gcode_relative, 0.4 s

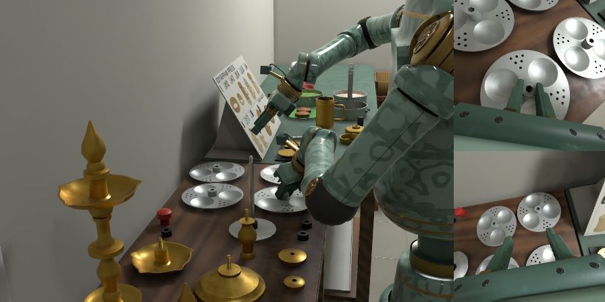R 460 -279 165, 64 6 -77, 8 -100 0, 60. L 366 -142 29, 44 -43 -79, -70 -71 0, 21. Base. Camera 186 1117 593, 24 -91 -33, -97 -24 -4

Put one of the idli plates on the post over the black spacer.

T2 G91 G1 X0.4 Y-1.1 Z0.6 A0.0 B0.0 C0.0 S12.0
